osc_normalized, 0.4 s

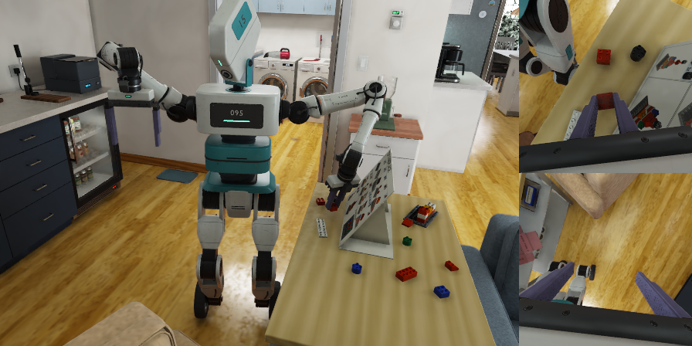R 407 -303 394, 0 0 -100, 0 -100 0, 128. L 158 405 48, -31 -14 -94, -41 91 0, 31. Base. Camera 1542 114 812, -91 -1 -41, -3 100 3

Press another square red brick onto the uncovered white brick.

[0.000, 0.000, 0.000, 0.000, 0.000, 0.000, -1.00, -0.009, 0.105, 0.571, 0.013, -0.029, -0.210, 1.00, 0.000, 0.000, 0.000]
